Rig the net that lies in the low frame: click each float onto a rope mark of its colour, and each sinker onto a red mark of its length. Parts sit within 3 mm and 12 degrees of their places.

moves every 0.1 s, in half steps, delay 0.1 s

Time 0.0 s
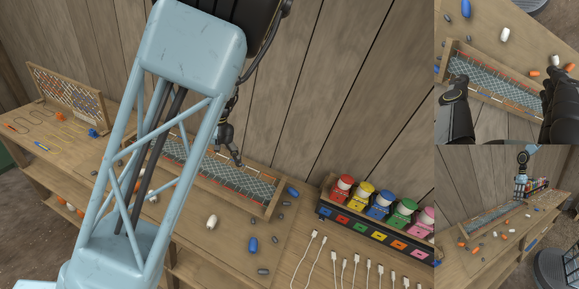C541 R510651407500600500400500505152t500408676i530590678m500590678r470590678e504506320

hold
B500500502
B500500508
B500500517
B500500527
B500500535
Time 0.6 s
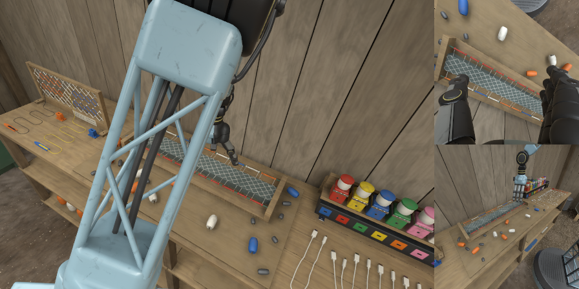C541 R503651409500600500400500500152t500408676i530590678m500590678r470590678e501506322

R498500501 B500500542
B500500549
R497500499 B500500557
B500500563
R497498499 B500500568
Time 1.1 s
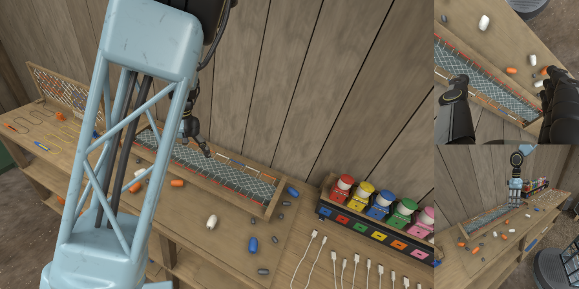C541 R474651414500600500402500482152t500408676i530590678m500590678r470590678e488506327

B500500572
R498500501 B500500576
B500500579
B500500580
B500500581
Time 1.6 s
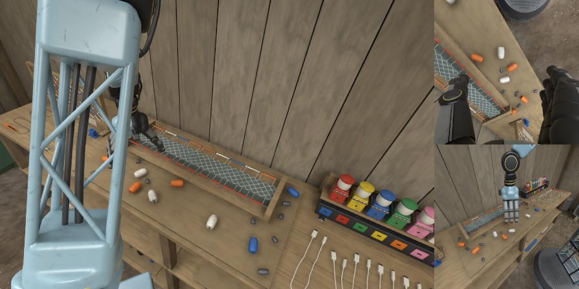C541 R429651411500600500410500455152t500408676i530590678m500590678r470590678e467506332

B500500580
B500500579
B500500577
B500500574
B500500570
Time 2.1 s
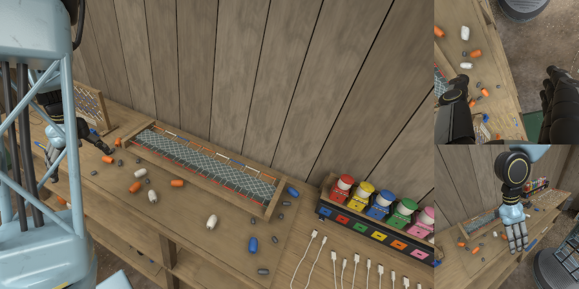C541 R387651395500600500427500432152t500408676i530590678m500590678r470590678e445506329

B500500565
B500500559
B500500552
R503500501 B500500545
B500500538
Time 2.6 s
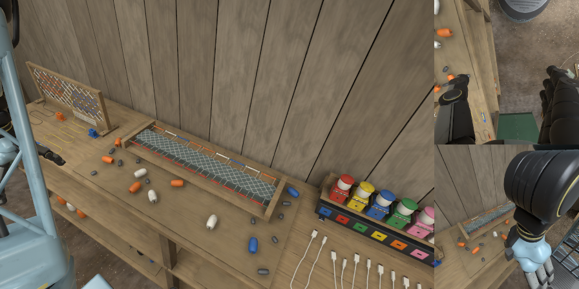C541 R360651376500600500442500418152t500408676i530590678m500590678r470590678e430506324

B500500530
B500500521
R501500502 B500500512
R504500503 B502500504
B511500500
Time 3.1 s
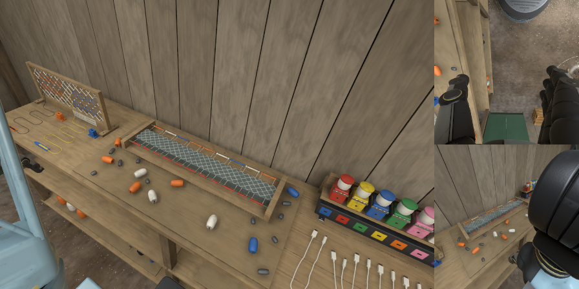C541 R352651369500600500448500415152t500408676i530590678m500590678r470590678e425506322

B525500499
R495502503 B539500499
B550500500
B558500500
B562500500
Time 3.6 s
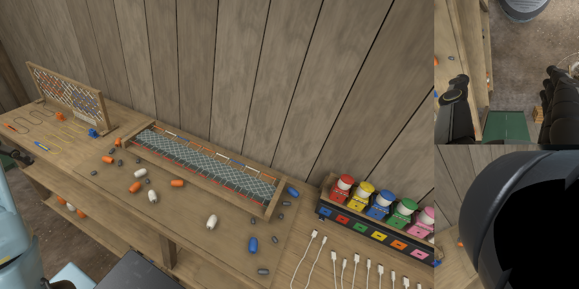C541 R337651378500600500448500415152t500408676i530590678m500590678r470590678e413506329

B562500500
B557500500
B549500500
B537500500
B523500500
